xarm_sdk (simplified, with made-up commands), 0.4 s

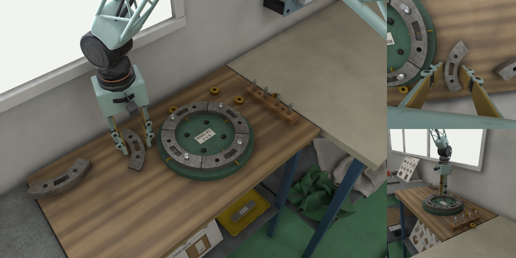R 312 -827 848, 0 0 -100, 95 -31 0, 58. Base. Camera 554 -224 1585, -41 -53 -74, -76 65 -5
arm.set_servo_cartesian([312.0, -827.2, 847.5, -179.9, -0.1, 71.6])
arm.set_gripper_position(280)
base.move(0.0, 0.0, 0.0)

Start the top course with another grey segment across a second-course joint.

arm.set_servo_cartesian([312.0, -827.1, 847.2, -180.0, 0.0, 71.6])
arm.set_gripper_position(87)
base.move(-0.1, 0.0, 0.0)
